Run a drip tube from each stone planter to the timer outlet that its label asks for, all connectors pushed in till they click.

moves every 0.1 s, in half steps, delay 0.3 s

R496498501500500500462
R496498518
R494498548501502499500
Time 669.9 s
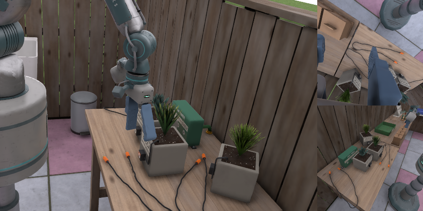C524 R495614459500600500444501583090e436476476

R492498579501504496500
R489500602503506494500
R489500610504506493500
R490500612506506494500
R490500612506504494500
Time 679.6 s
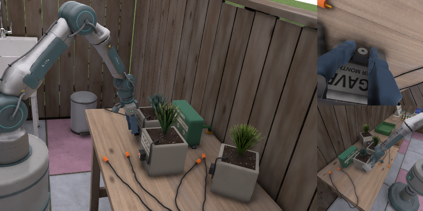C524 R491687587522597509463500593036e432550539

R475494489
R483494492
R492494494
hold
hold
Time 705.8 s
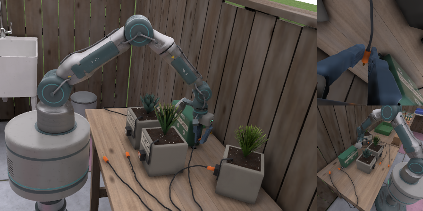C524 R569681567517599502431510572014e485556557

R419510544506530523500
R431512550506522523500
R449518557509516520500
R463522559509510517500
R476526561509508514500
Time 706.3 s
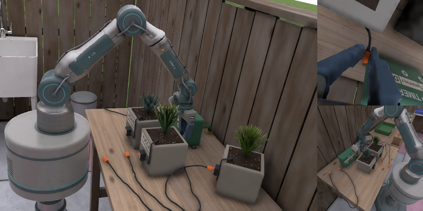C524 R551683576506600502459500591014e480552562

R483524557507506510500
R489514534506504506500
R494502514
R497496500
hold
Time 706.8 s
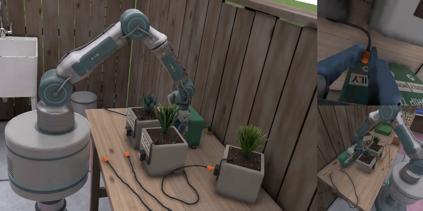C524 R545689589496600508466491594014e483556568

hold
R497498506500502500500
R497498511
R500498511
R504498507
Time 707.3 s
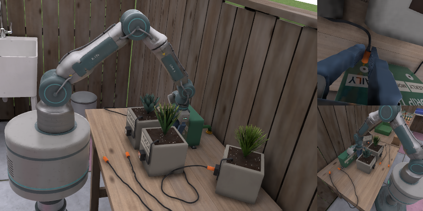C524 R545689590496599509467490594014e483556568

R508498503
R510498504
R511496506
R511496506
hold
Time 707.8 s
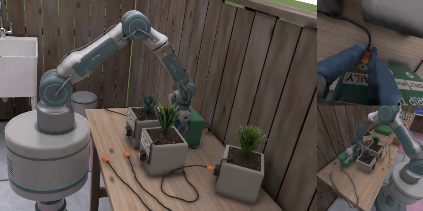C524 R547689591496599509467490594014e484558569

hold
R508496503
R510496504
hold
hold
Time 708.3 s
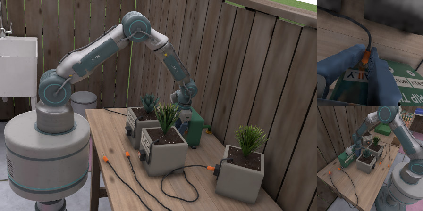C524 R549689592495599509467490594014e485559569

hold
R514496506
R525496511
R525496511
hold
R518496507
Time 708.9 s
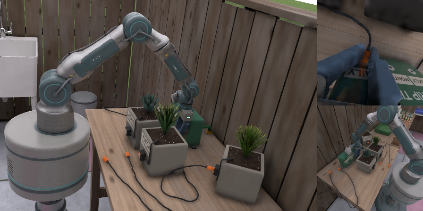C524 R550689593494599509467490594014e486560569

hold
hold
R508496503500500497500
R497498500500500500500
R496498499
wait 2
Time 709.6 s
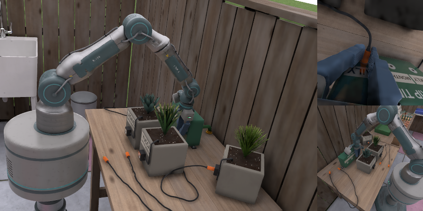C524 R550689593494599509468490594014e486560569

R496496499
hold
hold
hold
R497496500
hold
hold
hold
R496496499500500500513
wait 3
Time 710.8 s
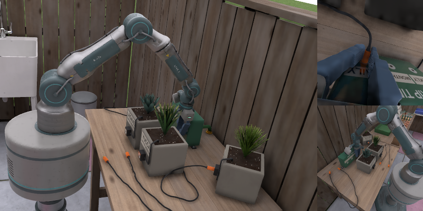C524 R550689593494599509468490594014e486560569

R497494500
R494480500
R490464501499502499500
R486450500
R486444500500502497500
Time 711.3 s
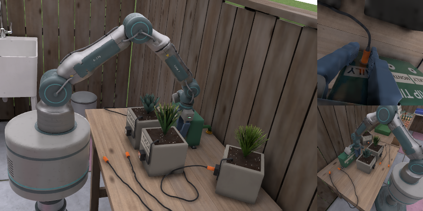C524 R550688593494599509467490594027e485559569

R486436506501502493500
R486430517500502489500
R482426530499504484500
R476430541501508482500
R470434558504512476500
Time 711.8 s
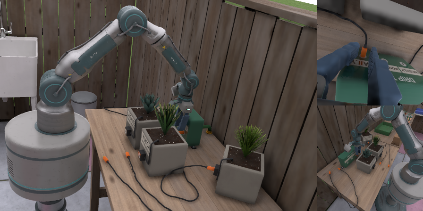C524 R547673594499600509469491595027e476549568

R469442574507514473523
R466458593511514472500
R463476605516514476500
R456496609517510480500
R455510608517506489500
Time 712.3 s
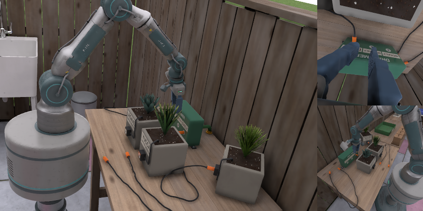C524 R542659607518598511476494597027e459538571

R453524606513502496500
R459534603508500503500
R468544603503498508500
R479550600497494514500
R493554592490492518500
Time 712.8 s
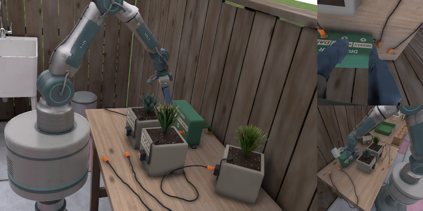C524 R531661635530593521481485597050e454539581

R510556575487488521500
R528556551486488523500
R544554530487486521500
R551552514489486517500
R552550507492488514500
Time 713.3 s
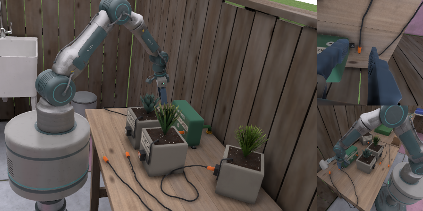C524 R530675657516598515477489597050e465555598

R548546503493490513500
R540538500494492511500
R524520499497494506500
R508504497
hold
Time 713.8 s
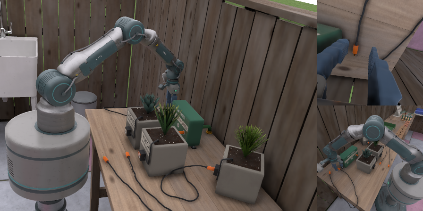C524 R542688661500600506469494595050e480576605

hold
hold
R499500499
hold
R500500497
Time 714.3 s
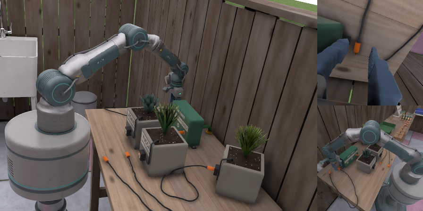C524 R545690661498600506467494594050e481578605

hold
hold
hold
R500510497500502500497
R503526497
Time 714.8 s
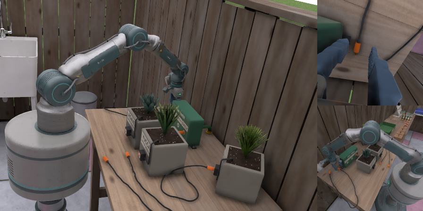C524 R545690661498600506467494594050e481578606

R504538496
R503538497
R500530497
R499520499500500500492
R499510499
